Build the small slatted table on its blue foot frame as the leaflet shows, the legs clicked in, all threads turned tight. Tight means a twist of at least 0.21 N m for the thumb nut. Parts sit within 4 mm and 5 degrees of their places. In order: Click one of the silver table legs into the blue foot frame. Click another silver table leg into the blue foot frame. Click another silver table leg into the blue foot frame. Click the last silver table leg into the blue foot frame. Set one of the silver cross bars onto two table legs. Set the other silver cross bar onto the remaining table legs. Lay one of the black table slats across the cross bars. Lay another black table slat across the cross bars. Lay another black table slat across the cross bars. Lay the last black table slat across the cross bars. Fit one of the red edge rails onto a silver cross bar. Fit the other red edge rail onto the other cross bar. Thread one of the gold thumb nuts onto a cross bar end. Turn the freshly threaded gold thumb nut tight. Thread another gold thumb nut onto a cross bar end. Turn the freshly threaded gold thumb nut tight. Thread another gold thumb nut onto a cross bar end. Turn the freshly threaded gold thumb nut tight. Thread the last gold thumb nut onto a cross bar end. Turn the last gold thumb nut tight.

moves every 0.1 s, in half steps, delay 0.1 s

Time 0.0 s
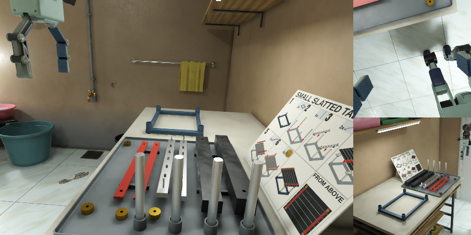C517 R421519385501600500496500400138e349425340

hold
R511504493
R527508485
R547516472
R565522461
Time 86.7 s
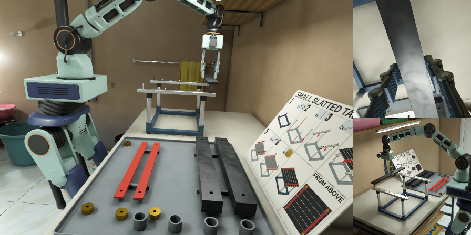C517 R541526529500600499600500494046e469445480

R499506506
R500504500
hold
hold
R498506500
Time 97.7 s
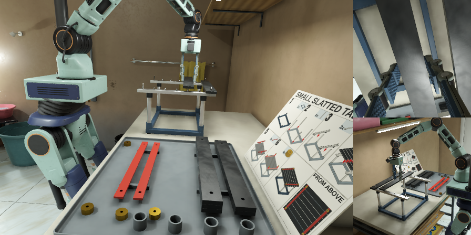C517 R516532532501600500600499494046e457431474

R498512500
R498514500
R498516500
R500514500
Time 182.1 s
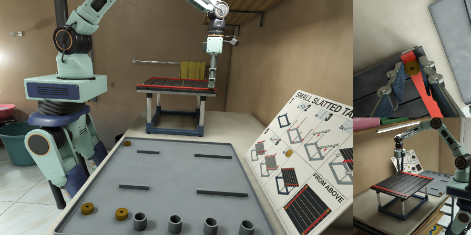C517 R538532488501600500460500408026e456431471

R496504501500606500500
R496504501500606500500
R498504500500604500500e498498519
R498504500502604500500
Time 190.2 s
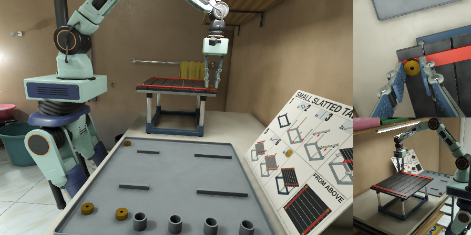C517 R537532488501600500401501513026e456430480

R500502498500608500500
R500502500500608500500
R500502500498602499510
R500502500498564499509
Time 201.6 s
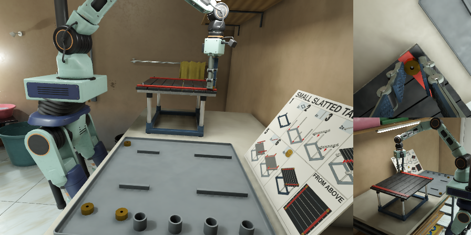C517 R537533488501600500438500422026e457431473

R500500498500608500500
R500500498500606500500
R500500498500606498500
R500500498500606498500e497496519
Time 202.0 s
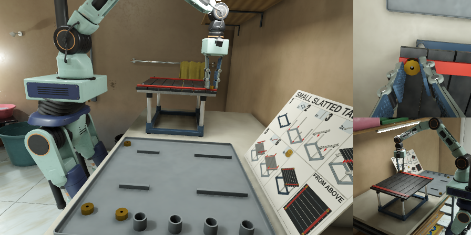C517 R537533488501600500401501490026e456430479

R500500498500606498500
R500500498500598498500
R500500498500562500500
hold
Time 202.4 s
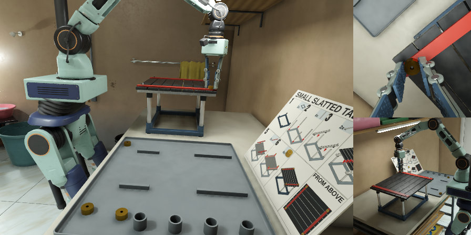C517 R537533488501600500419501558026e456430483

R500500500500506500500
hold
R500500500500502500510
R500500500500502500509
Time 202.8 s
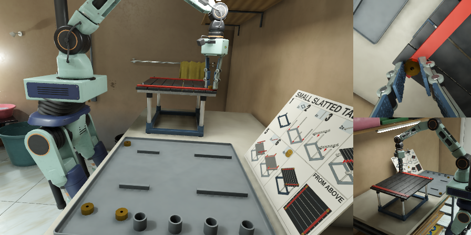C517 R537533488501600500421501562027e456430483

hold
R500500500
hold
hold
R500482498
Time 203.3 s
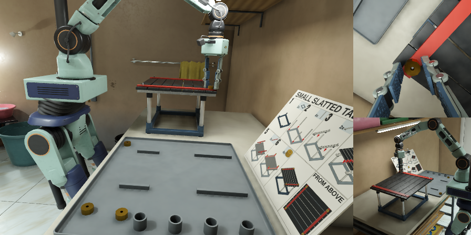C517 R537533488501600500422501562036e456430483

R495466489500496500500
R479476458500484500500
R461500425500470500500
R451520401500460500500
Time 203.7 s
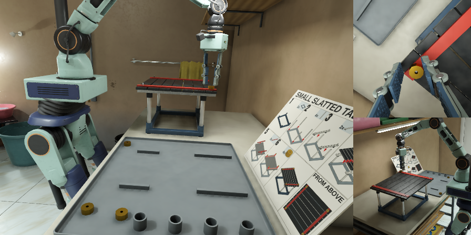C517 R533529479501600500415501553036e451426479

R444530392500456500500
R442538389500454502500
R444540390500454502500
R444544390500454500500e481498441
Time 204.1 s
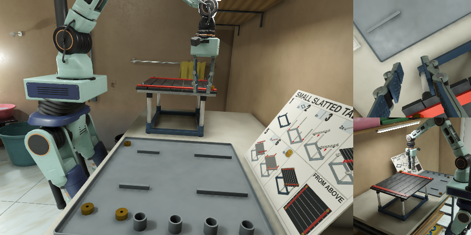C517 R521536455501600500402501521036e445423468

R444544390500454500500
R444542390500454500500
R444542392498454500500
R444542390498452500500
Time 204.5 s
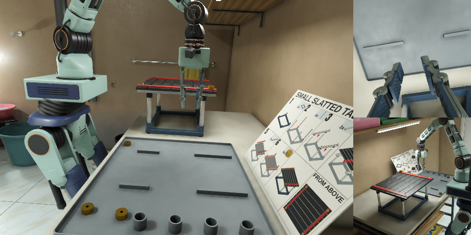C517 R510545434501600501400501491036e443424458

R444542392500454500500
R444542392500454502500
R446542390498454500500
R444542390498454500500e476530428
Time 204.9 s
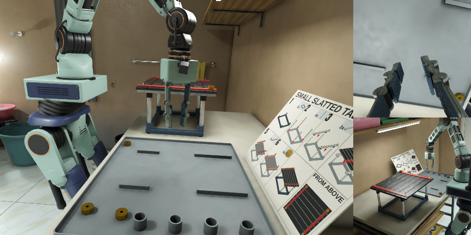C517 R496555407500600501412500453036e439429440

R444542392498454500500
R444544390498454500500
R446544390500452498500
R446542392500452498500
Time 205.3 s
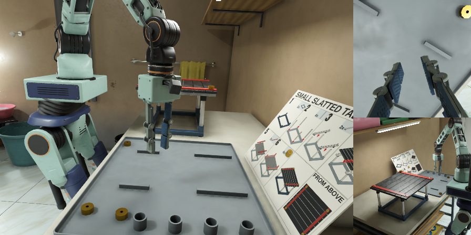C517 R484565384500600500433500426036e432438424

R444542392498456499500
R451540401498468500500
R456536412498478500500
R467528432498488499500
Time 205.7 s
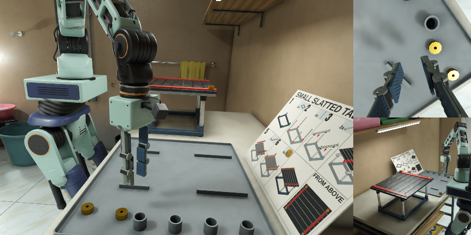C517 R473573362500600500454500411036e426449411

R476518452
R486510470
R494504485
hold
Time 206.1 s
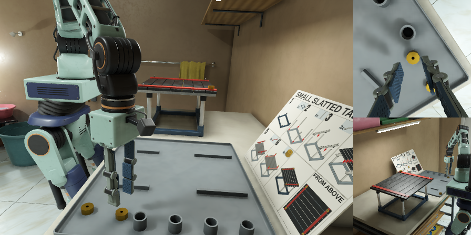C517 R469576355500600500456500410036e424453408

hold
hold
hold
R502518501
R502536501
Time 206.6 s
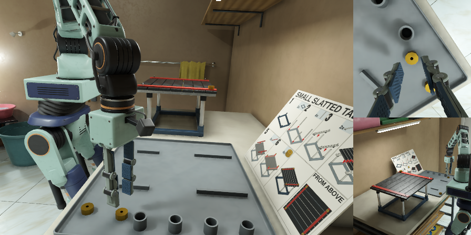C517 R469576354500600499456499410036e424454407

R502546500
R502542500
R500530500e501520489
R500520500e500514492
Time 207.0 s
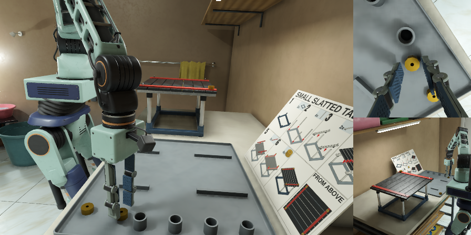C517 R470585354500600500456500410036e426459405

R500510500e501508496
Re500502500
hold
hold
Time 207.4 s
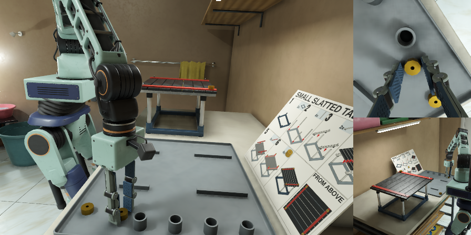C517 R470587354500600499456499410036e426460405

hold
R500500500500500500483
hold
hold
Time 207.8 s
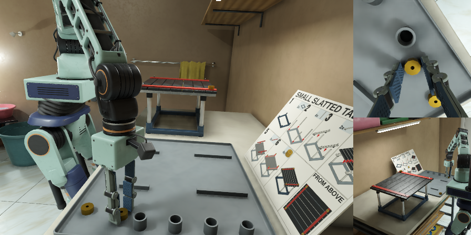C517 R470587354500600499456499410027e426460405

hold
hold
hold
R500500500500500500490
hold
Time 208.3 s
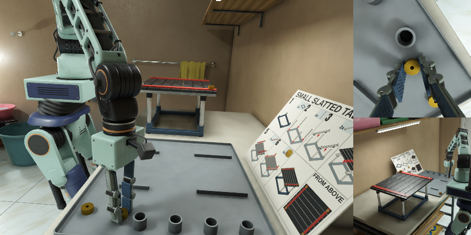C517 R470587354500600499456499410026e426460405

hold
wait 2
R500480500
R501460506500498500500
R507444527500488500500
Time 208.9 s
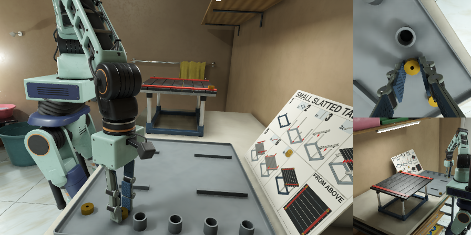C517 R470584354500600499456499410026e425457406

R514438556500474500500
R521442585500456502500
R526448607502440501500
R526454615502434501500
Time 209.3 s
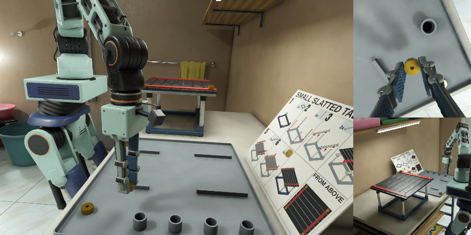C517 R473572369500600498479498402026e424443415

R527454617502432501500e488448542
R527456617502432501500
R526456615502434500500
R527454617502432500500
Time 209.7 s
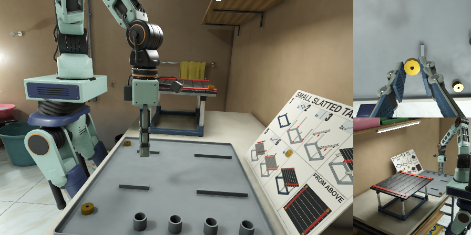C517 R479562394500600499530499405026e422431425

R527454617502432501500
R527456617502434501500
R529456616502434501500
R527456617502432501500e497478530
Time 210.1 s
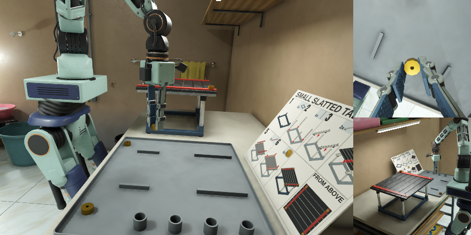C517 R485553419500600499572499431026e421424436

R525456617504432501500
R524456616504434499500
R524456616502434500500
R523456618502434500500
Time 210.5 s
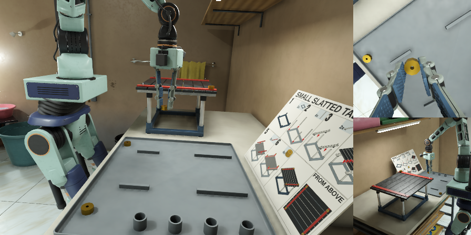C517 R491543445500600499597500475026e421420443

R523456616502434500500
R523456618502432500500
R523460618502434501500e529508507
R520468621502434501500e540514504
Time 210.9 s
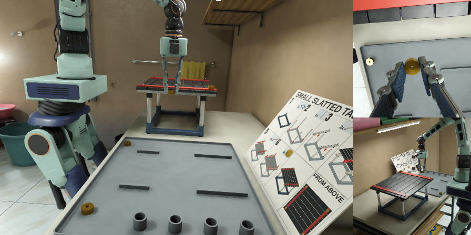C517 R495535467501600499598500519026e423418447

R516476622502434500500e546516509
R498484624502432500500e543512514
R477490623502434500500e536510520
R462492621501434498500e532508523
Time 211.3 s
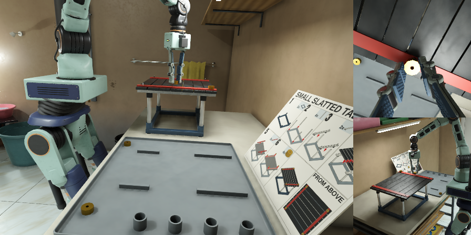C517 R498529494500600499577501564026e433421449

R457492618502434500500e535510526
R455492616502432500500e541512531
R453492619502432500500
R453492619502434500500
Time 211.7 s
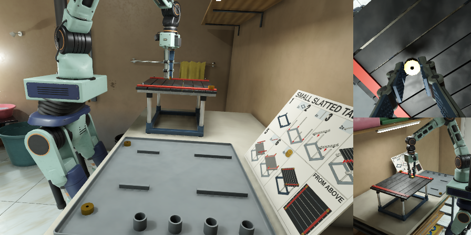C517 R488527523501600499529500596026e443424458

R455492616502434501500
R453494619502434501500
R453494617502436500500
R452492615502450500500
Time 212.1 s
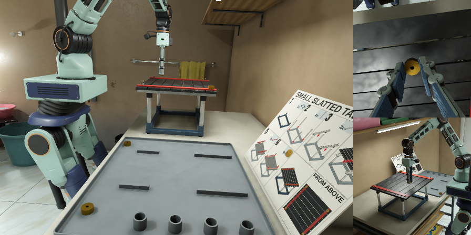C517 R478525549500600500480500598026e454429472

R455492610502468500500
R460494596502484500500
R468496578
R478500553
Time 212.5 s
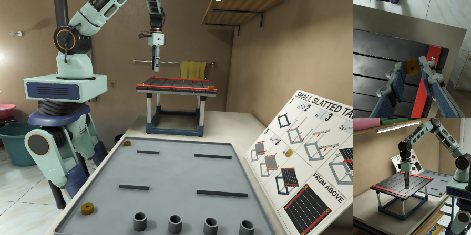C517 R469524570501600500460501591026e458432486

R485502532
R495504514
R499504502
hold
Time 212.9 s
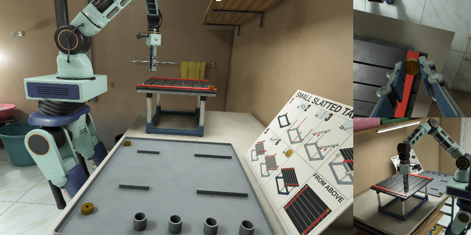C517 R466524578501600500460500591026e459434493

R500500500
hold
hold
R508512500498500500500e511514503
R515522501
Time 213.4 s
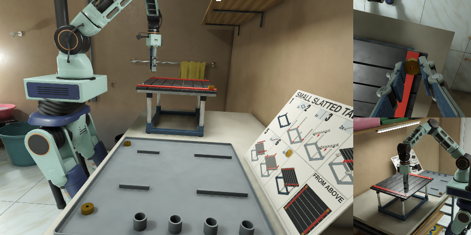C517 R466525578501600501460500592026e459434493

R513522501
R506514501
R500512500
R500514500
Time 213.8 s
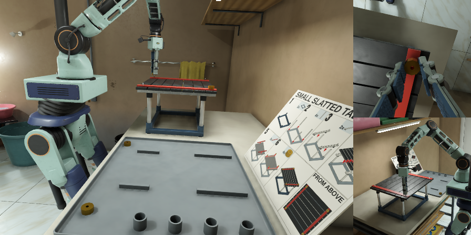C517 R468530578501600500460500592026e461437494

R500512500
R500510500
R500506500
R500502500500508500500
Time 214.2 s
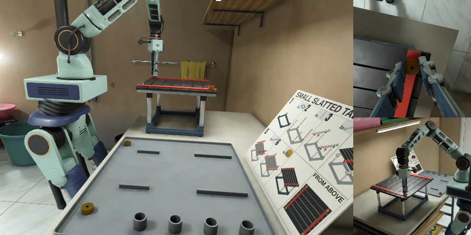C517 R468532578501600500460500592026e462438494

R500502500498546500500
R500502500498586500500
R500502500500604498500
R500502498500608498500e468472514
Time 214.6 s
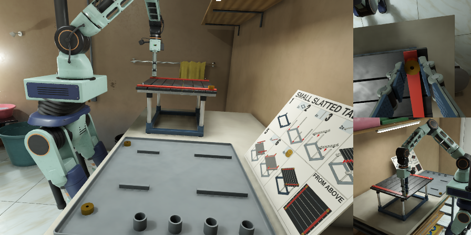C517 R468532578501600500512500599026e457433496

R500504500498610500500
R500504500498610500500
R500504500498610499500
R500504498498608499500
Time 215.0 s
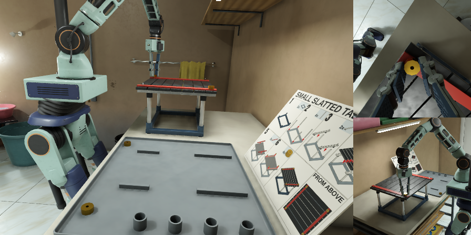C517 R468532578501600500581499559026e450427500

R500504498498608500500
R500504498498608500500
R500504500498608500500
R500504500498610500500e477490516
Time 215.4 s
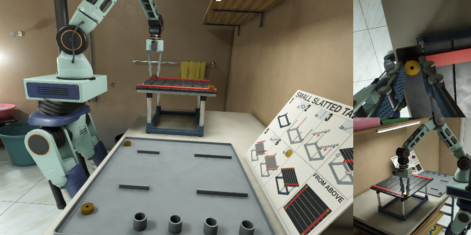C517 R468532578501600500598499482026e442423504

R500504498500610500500
R500504498500608500500
R500504500498610499500
R500504500498608499500
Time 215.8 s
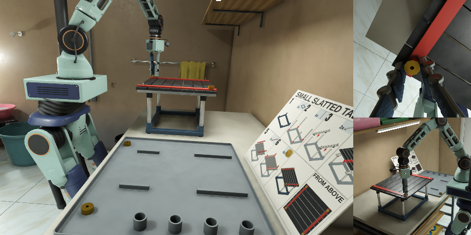C517 R468532578501600500554500416026e437421507

R500504500500610500500
R500504498500610500500
R500504498498608499500e484498512
R500504500498608499500
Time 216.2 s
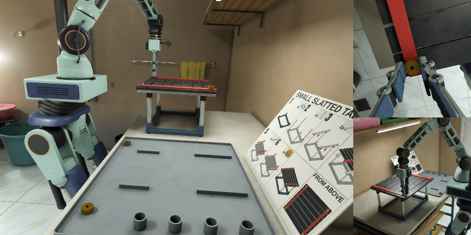C517 R468532578501600500476500403026e432420510

R500504500498608500500
R500504500500608500500
R500504498500610500500
R500504498498608500500
